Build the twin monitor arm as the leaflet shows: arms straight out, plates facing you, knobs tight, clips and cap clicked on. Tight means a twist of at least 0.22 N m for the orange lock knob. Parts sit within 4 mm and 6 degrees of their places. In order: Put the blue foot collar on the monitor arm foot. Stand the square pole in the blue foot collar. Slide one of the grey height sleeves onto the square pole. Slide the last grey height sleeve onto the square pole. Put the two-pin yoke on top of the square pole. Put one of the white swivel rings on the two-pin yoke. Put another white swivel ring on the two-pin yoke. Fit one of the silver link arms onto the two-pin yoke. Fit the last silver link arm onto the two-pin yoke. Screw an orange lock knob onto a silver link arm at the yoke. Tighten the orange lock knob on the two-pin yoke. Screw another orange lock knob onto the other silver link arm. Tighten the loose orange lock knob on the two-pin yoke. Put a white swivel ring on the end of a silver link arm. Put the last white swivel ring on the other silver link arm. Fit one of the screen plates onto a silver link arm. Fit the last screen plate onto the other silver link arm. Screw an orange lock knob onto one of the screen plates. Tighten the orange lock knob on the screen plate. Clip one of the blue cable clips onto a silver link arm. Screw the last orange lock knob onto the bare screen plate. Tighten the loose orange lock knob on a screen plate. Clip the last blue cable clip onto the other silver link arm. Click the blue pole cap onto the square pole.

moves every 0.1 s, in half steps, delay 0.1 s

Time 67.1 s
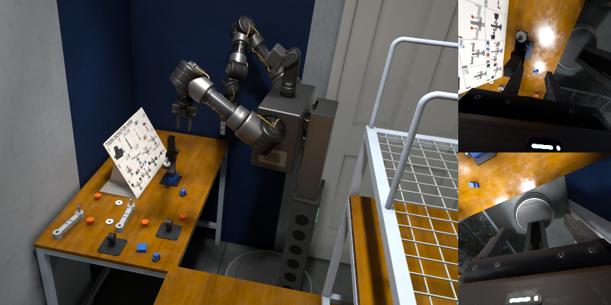C530 R514736711500600500533500594110e526627760 L466733696499600500598501482043e469646638

L559594432498498498500
L546618448
L536616462
L527588475
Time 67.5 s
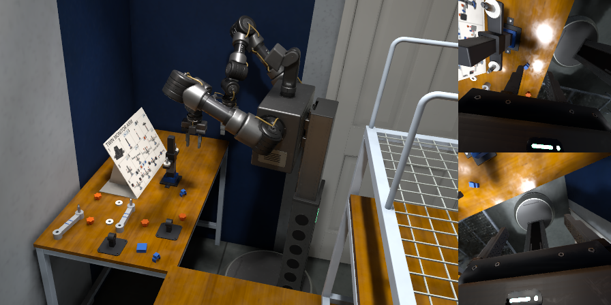C530 R514736711500600500533500594110e526627760 L477751684499600500599500483043e463653631

L518558484
L509528491
hold
L500502500
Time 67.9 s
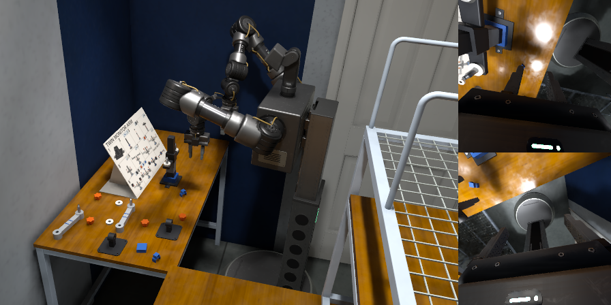C530 R514736711500600500533500594110e526627760 L480761681500600500599500483043e460662632

hold
hold
R500496500 L500496500
R500488500e500488500 L500486500e502482500
R500474500e500474500 L500474500e502468500
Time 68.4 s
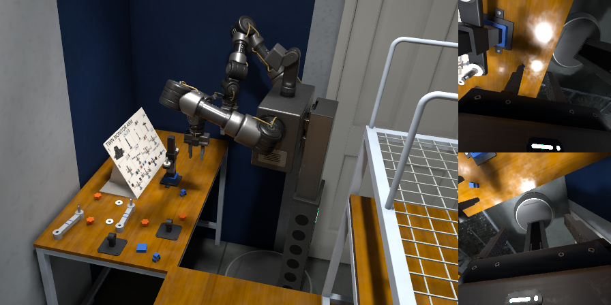C530 R514736712500600500533500594110e526627760 L480761681500600500599500483043e460662632

R502460500e500460500 L500460500e502456500
R502448500e504452500 L502450500e502450498
R500444500e506448503 L502444500e502446498
R500444500e506448501 L502444500e500448498
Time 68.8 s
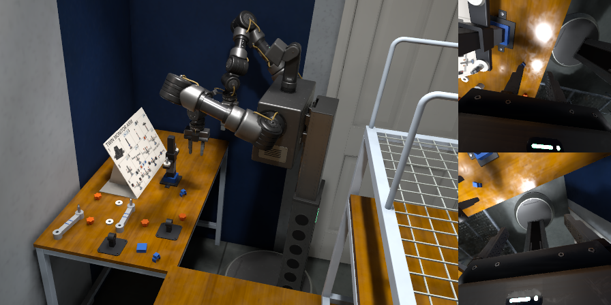C530 R514729712500600500533500594110e527620760 L480754681500600500599500483043e460655632

R500450500e502452500 L500450498e500452498
R500454498e500454500 L500452500e500454498
R500458498e498458500 L498458500e500456500
R500458500e498456500 L500458500e500456500
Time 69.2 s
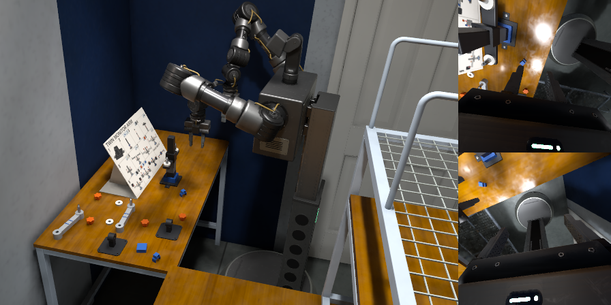C530 R514719712500600500533500594110e527611760 L480744681500600500599500483043e460645631

R500456500e498454500 L500456500e500456500
R500452500e500452500 L502452500e500454500
R502452500e500454500 L500452500e500454500
R500454500e498454500 L500454500e500454500
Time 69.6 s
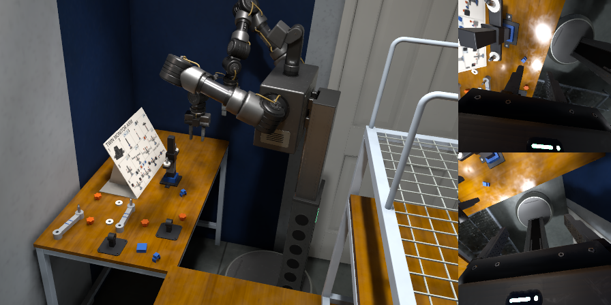C530 R514710711500600500533500594110e527602760 L480735681500600500599500483043e460636631

R500454500e498454500 L500454500e500454500
R500458500e496456498 L500458500e500456502
R500468500e490462497 L500468500e498464504
R502482500e490476497 L500482500
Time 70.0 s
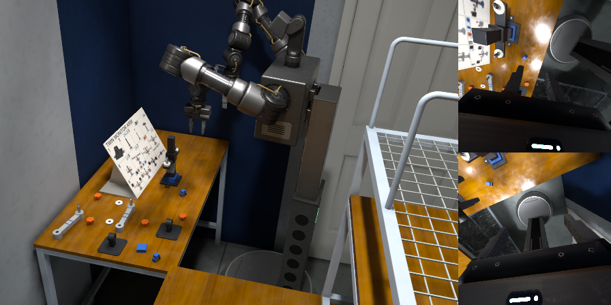C530 R514701711500600500533500594110e527593760 L480726681500600500599500483043e460627631

hold
hold
L500498500
hold
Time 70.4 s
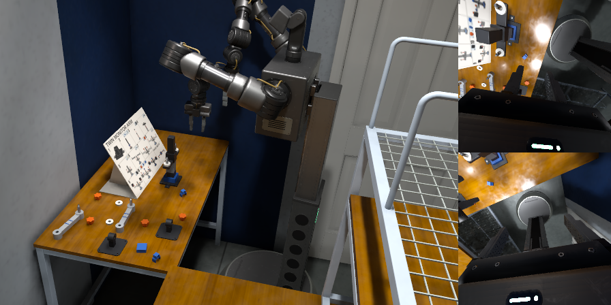C530 R514699711500600500533500594110e526590760 L480724681500600500599500483043e460625632

hold
B501500500
B508500497
B521500492
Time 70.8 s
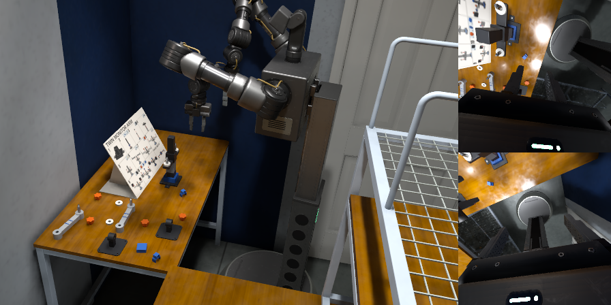C530 R514699712500600500533500594110e526590760 L480724681500600500599500483043e460625632

B536500488
B548499485
B555499481
B560499480
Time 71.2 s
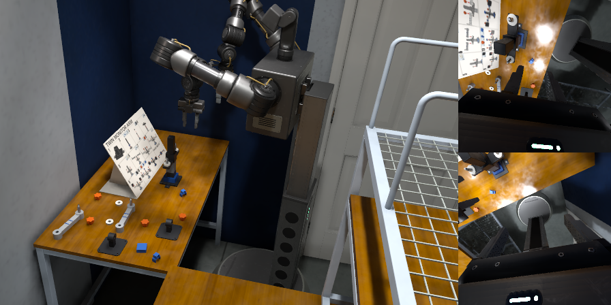C530 R505698718499600500537500593110e517590766 L469724689499600500598501479043e446625641

B559499481
B555499480
B547499483
B537500487
